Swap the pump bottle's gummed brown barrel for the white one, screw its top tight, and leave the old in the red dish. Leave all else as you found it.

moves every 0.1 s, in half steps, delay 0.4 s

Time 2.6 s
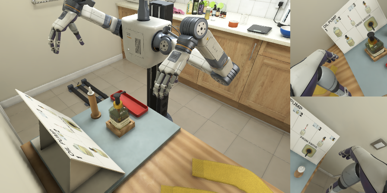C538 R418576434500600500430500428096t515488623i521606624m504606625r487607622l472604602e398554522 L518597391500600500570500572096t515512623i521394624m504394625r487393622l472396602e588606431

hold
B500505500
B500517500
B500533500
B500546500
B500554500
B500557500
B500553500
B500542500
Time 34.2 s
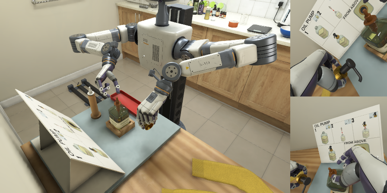C538 R462617407552558437423501437019t515523625i515571625m506543574r490540566l478539560e399603512 L501631376500599487581508558020t515479624i515430625m506457565r490460558l479460553e600566403

L512458498551486545500t500483496m500499499r500499499l500499499
L512462498550488547500e508620516
L510462497550488547500e504610521
L509462499551486545500r499499499e497598523
L508462501551486545500e494592526
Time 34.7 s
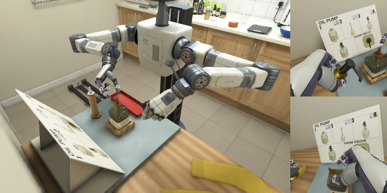C538 R462617407552558437423501437019t515523625i515571625m506543574r490540566l478539560e399603512 L502619377459587528569510571021t515479624i515430625m506456563r490459557l478459551e615596407

L508470501539490536500e493566521
L504486500520494519500
hold
hold
L499500502500502500500
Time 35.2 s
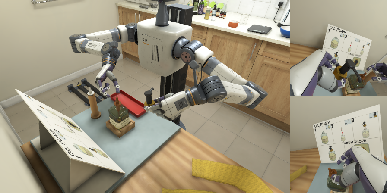C538 R462617407552558437423501437019t515523625i515571625m506543574r490540566l478539560e399603512 L503608377427545551558501582021t514478624i515430625m506455562r490457556l478458551e615623412

hold
hold
R508512490t500502500i500499500 Lt503484497
R517522479t500506499i500495499m500500499r500500499l501500499
R522530472t500506500i500495500m500500501r500500499l501500500
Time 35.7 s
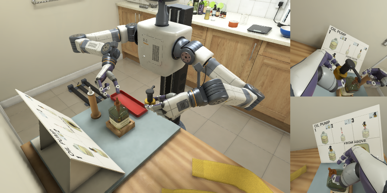C538 R462617407552558437423501437019t515523625i515571625m506543574r490540566l478539560e399603512 L503606378424539552557500582021t514478624i515430625m506455562r490457556l478458551e615628413

R521526474499500502500t500505500i500495500r500500499
R515518485t500504500i500497500m500500501r500500501
Rt500504500i500495500 L500500500
Rt500504500i500495500
Rt500504500
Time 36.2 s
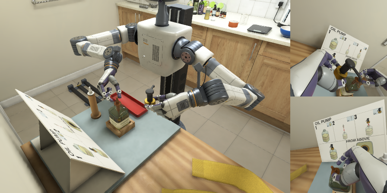C538 R465622403552558437423501437012t515528624i515567625m506543574r490540566l479539559e401605508 L503606377424539553557500582021t515479624i515430625m506455562r490457556l478458551e615628413

Rt500504500i500495500
Rt500505500i501495500
Rt500502499i500498499
R500488500t500506498i501494498m500500498r500500498l500500499 Lt500483496
R500470500t501510496i502490496m500500497r500500497l500500497
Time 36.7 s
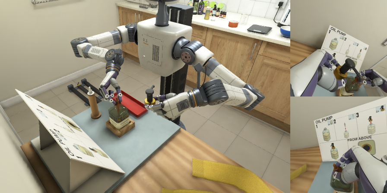C538 R467623402551558437423500437004t515533625i515561626m506543575r490540567l479539560e403607505 L503606377424539553557500582021t515479624i515430625m506455562r490457556l478458551e615628413

R500438500t501512496i502489496
R500404500m500500497r500500497l501500497
R500378500m500500497r500500497l501500497
R500368500m500500497
R501378503504498502500m500500497r500500497l500500498
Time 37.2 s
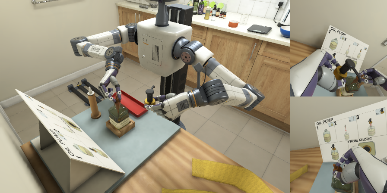C538 R467619402551558437423500437002t515534624i516560625m506543573r490540564l479539558e403605505 L503606377424539553557500582021t514478624i515430625m506455562r490457556l478458551e615628413

R507394509511496509500m500500497r500500497l500500498
R516438519525494519500
R528500533539492531500t502511497m500500497r500501497l500501498
R533552540551492540500
R535572540555490544500m500500497
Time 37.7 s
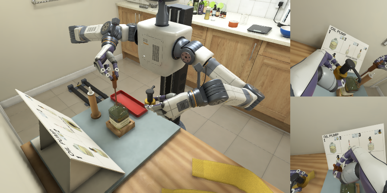C538 R467590402551560439423500436002t515535624i516559625m506544568r490540560l479539554e404587504 L503606377424539553557500582021t514478624i515430625m506455562r490457556l478458551e615628413

R535576540558490543500 Lt503484497
R537578541558490543500m500501498r499501499l500501499
R537578541557490545500
R539580542555490544500e585462446
R538580539555490544500r500502499e595462448
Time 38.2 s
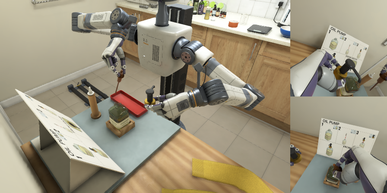C538 R473596412531591471428503431002t515535624i516559625m507544564r490541557l479540552e413570498 L503606377424539553557500582021t514478624i515430625m506455562r490457556l478458551e615628413

R537584541556490542500e599484443
R531590534548492537500e583520441
R525602528538494529500e562550443
R515608517525496519500e537566452
R507608509e509588463 Lt500483496
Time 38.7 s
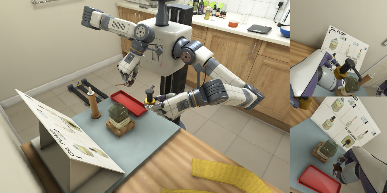C538 R481617425493598521431511428002t515535624i516559625m507545563r490542556l478541551e433561485 L503606377424539553557500582021t515479624i515430625m506455562r490457556l478458551e615628413

R501584503e490584477
R500544500e491548490
R500510500e497516497
hold
hold
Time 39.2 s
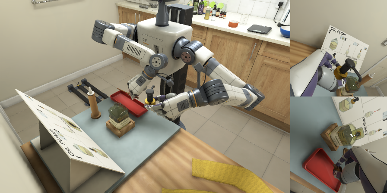C538 R485643431475587543431515429002t515535624i516559625m507545563r490543556l478541551e446574472 L503606377424539552557500582021t515478624i515430625m506455562r490457556l478458551e615628413

R498518499500498500500e497520497
R497538501e492544494
R499548502e494550493
R499544502t501508498i501492498e496550494
R499532502t500503499i500497499e494538498
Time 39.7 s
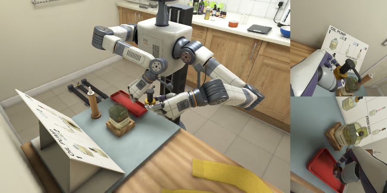C538 R485646431475587542432515429002t515535624i516559625m507545563r490543556l478541551e445580471 L503606377424539552557500582021t514478624i515430625m506455562r490457556l478458551e615628413

R499520502t500499500i500501500e494532500
R500510500t500497500i500503500
Rt500495500i500505500
Rt500490500i499509500m500499505r500498504l500500503
Rt500492500i499507500m500499504r500499504l500499503 Lt503484496
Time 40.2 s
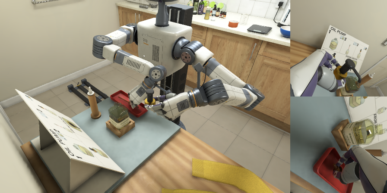C538 R485656431475587543432515428003t515534624i516560625m507545563r490543556l478541551e443591469 L503606377424539553557500582021t514478624i515430625m506455562r490457556l478458551e615628413

Rt500495500m500499508r500498507l501498506
Rt500499500r500500504
Rm500501504r500500504l500500503
R500488500i500499500m500500502r500500502l500500502
R500468500m500500502r500500502l500500502
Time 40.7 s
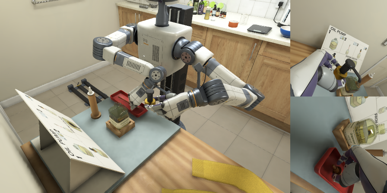C538 R485657431475587542432515428017t515525624i515569625m507544567r490542559l478541554e443594469 L503606377424539553557500582021t515478624i515430625m506455562r490457556l478458551e615628413

R498438499498498499500
R494412500496498498500m500500502r500499501e488438514
R484394498490494492500r500499501e476400531
R471386497481488483500e454374559 Lt500484497
R460386499470482477500r500500501e430388581
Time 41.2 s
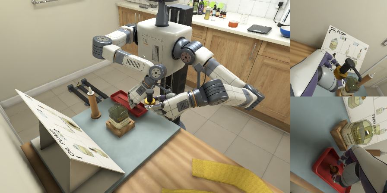C538 R485652431475587542432515428017t515524624i515569625m507543573r490541564l478539559e443592469 L503606377424539553557500582021t515478624i515430625m506455562r490457556l478458551e615628413

R451388497466478473500e411430591
R442396494466478471500
R431408489468480474500
R421430487474484479500
R412458483482488486500
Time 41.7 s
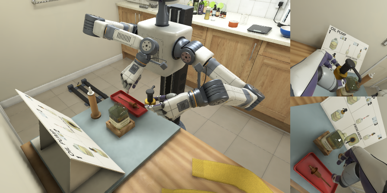C538 R479625430482595525442510419017t515524624i515569625m507543574r490540566l478539559e434568480 L504606377424539553557500582021t514479624i515430625m506455562r490457556l478458551e615628413

R407484479489494491500
R404502476
R406514477
R407518479
R415516480
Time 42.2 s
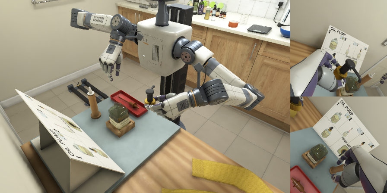C538 R460607426498600501456500410017t515524624i515569625m507543574r490540566l479539559e412567502 L503606377424539552557500582021t514479624i515430625m506455562r490457556l478458551e615628413

R434512486
R459508490
hold
R496500498
hold
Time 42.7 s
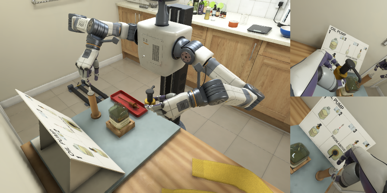C538 R437610420500600500456500410017t515524624i515569625m507543574r490540566l479539559e403574512 L503606377424539552557500582021t514479624i515430625m506455562r490457556l478458551e615628413

hold
R502510501t500501500i500499500
R502524501t500505499i500495499m499500499r500500499
R502540501t500501500i500499500m499500500r500499500
R500548500t500504499i500496499r500500499 Lt502483496
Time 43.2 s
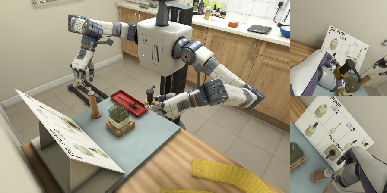C538 R434611419500600500456500410017t515524624i515569625m507543574r490540566l479539559e402576513 L503606377424539553557500582021t514479624i515430625m506455562r490457556l478458551e615628413

R500544500t500503500i500497500r500500501
R500532500501500498500
R500516500t500502501i500497501
Rt500503501i500497501
Rt500503500i500496500
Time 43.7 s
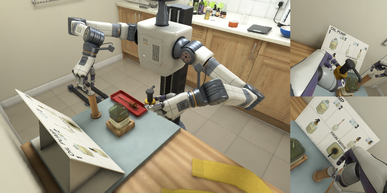C538 R434619419500600500456500410012t515528624i515566625m506543574r490540566l479539559e401579513 L503606377424539553557500582021t514479624i515430625m506455562r490457556l478458551e615628413

Rt500505500i501494500
Rt500505500i501493500
Rt499500500i500496500
Rt500504498i500496498r500500499
R500492500t501509496i501492496m500500497r500500497l500500498
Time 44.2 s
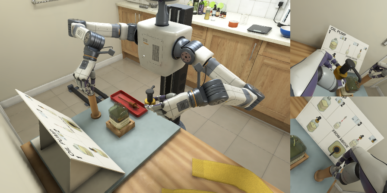C538 R434622419500600500456500410005t515532625i516561626m506543574r490540567l479539559e401581513 L503606377424539553557500582021t514478624i515430625m506455562r490457556l478458551e615628413

R500476500t502514496i502490496l501500497
R500446500r500500497
R500418500t502512497m501500497r500500497l501501498
R500396500t501511497m501500497r500500497l500500498
R500390500m500500497r500500497l500500498
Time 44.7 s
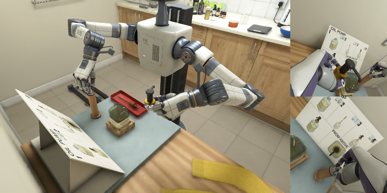C538 R434621419500600500456500410003t515533624i516558625m506544573r490540565l478540558e401581513 L503606377424539553557500582021t514478624i515430625m506455562r490457556l478458551e615628413

R502390501m500500497r500500497l500500498
R500390500
R515408491t502510497m500500497r500501497l500501498
R542436476
R567470463m500500497l500501498
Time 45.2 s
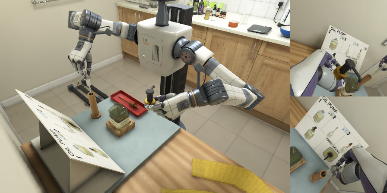C538 R434599420500600500456500410002t515534624i516559625m506544568r490540560l479540555e404572513 L503606377424539553557500582021t514478624i515430625m506455562r490457556l478458551e615628413

R579494455m500501498r499501499
R585506451
R587510451
R587510451m500501499r500501499
R587510451
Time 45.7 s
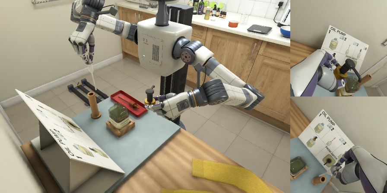C538 R443582414500600500456500410002t515534624i516559625m507544564r490541557l478541552e412561506 L503606377424539553557500582021t514478624i515430625m506455562r490457556l478458551e615628413

R570508462e558482463
R535504482
hold
hold
hold
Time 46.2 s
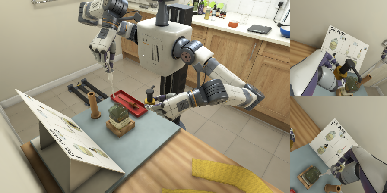C538 R465584402500600500456501410003t515534624i516559625m507545563r490542556l478541551e428558491 L503606377424539553557500582021t514478624i515430625m506455562r490457556l478458551e615628413

R501516498497500501500
R501534498
R498550499
R496560500
R497580501
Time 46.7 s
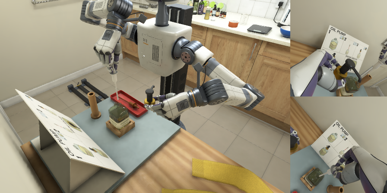C538 R468584401500600500456500410003t515534624i516559625m507546563r490542556l478541551e431556489 L503606377424539553557500582021t514478624i515430625m506455562r490457556l478458551e615628413

R500594500
R502596501
R500586500
R500574500
R500564500t502508498i501492498
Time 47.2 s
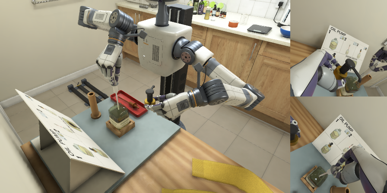C538 R467600401500600499455499410003t515534624i516559625m507546563r490542556l478541551e427562489 L503606377424539553557500582021t514478624i515430625m506455562r490457556l478458551e615628413

R500546500t500503499i500497499
R500528500t500499500i500501500
R500512500t500497500i500503500
Rt500495500i500505500
Rt500490500i499510500m500498504r500500503l500499502
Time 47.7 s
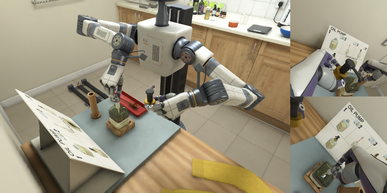C538 R467620401500600499456499410003t516534624i516559626m507546563r490542556l478541551e424571487 L503606377424539553557500582021t514478624i515430625m506455562r490457556l478458551e615628413

Rt500493500i499508500m500499504r500499504l500498505
Rt500496500m500500506r500498507l500499504
Rm500500506
Rm500501504r500500504l501500502
R500492500t500489500i500510500m500500502r500500502
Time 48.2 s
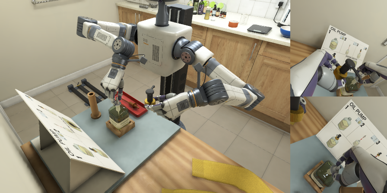C538 R467622401500600499455499410014t515526624i516567626m507544565r490542558l478541552e423573487 L503606377424539553557500582021t514478624i515430625m506455562r490457556l478458551e615628413

R500478500t500478500i500522500m500500502r500500502
R497462501496502498500t500474500i500526500r500500502l500500502
R494450504494504493500m500499503
R492458510489508485500r500500501l500500502
R488482513483510478500
